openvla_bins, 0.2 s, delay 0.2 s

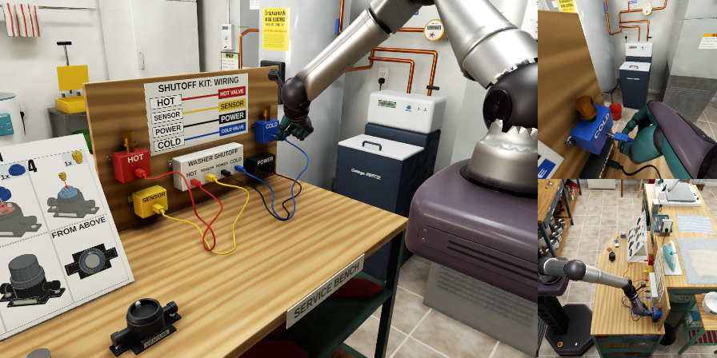R 41 -126 1137, -46 56 68, 69 -25 68, 3, tips 15 33 124, 16 57 126, 7 45 63, -10 42 57, -22 41 51. Base. Camera 467, 2 -93 -37

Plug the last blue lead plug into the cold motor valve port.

128 128 128 128 128 128 0 129 131 127 129 125 127 128 128 128 127 129 127 128 128 128 128 128 128
